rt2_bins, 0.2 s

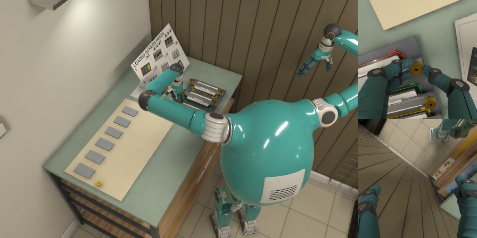R 267 -350 1153, 0 0 -100, 0 100 0, 126, tips 0 -75 146, 12 74 147, -12 74 147. L 491 290 861, 0 0 -100, 90 45 0, 14, tips 0 16 145, 12 -14 146, -12 -16 146. Base. Camera -711 571 2262, 60 -15 -79, -23 -97 0

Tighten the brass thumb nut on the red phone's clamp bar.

0 128 128 128 128 128 128 0 128 128 128 128 128 128 128 128 128 128 128 128 128 128 41 255 128 129 128 128 127 129 128 127 128 128 128 128
